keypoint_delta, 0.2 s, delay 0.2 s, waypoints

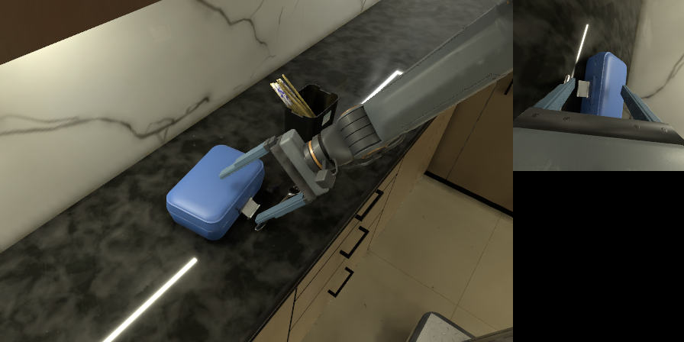R -21 604 513, -77 63 -1, -59 -72 36, 112. Camera 1531, 0 72 69, 100 -1 0

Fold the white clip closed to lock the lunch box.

R498504500499500500500500501
